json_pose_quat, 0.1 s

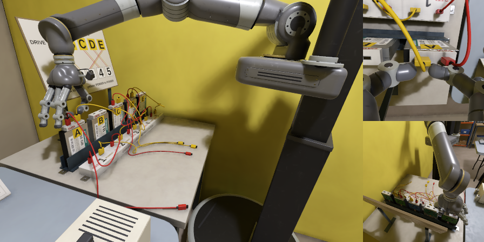R 608 479 190, -15 4 -99, -34 94 9, 16, tips 0 -22 159, 30 95 176, 0 17 162, -30 96 176. Base. Camera -53 755 454, 52 -76 -39, -80 -59 8
{"arm": {"position": [0.608, 0.479, 0.190], "rotation": [0.071, 0.175, -0.981, -0.032], "gripper": 0.016, "thumb": [0.000, -0.022, 0.159], "index": [0.030, 0.095, 0.176], "middle": [0.000, 0.017, 0.162], "ring": [-0.030, 0.096, 0.176]}, "base": [0.000, 0.000, 0.000]}

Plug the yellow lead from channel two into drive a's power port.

{"arm": {"position": [0.608, 0.481, 0.191], "rotation": [0.071, 0.176, -0.981, -0.033], "gripper": 0.001, "thumb": [0.000, -0.014, 0.154], "index": [0.030, 0.109, 0.169], "middle": [0.000, 0.004, 0.153], "ring": [-0.030, 0.107, 0.170]}}
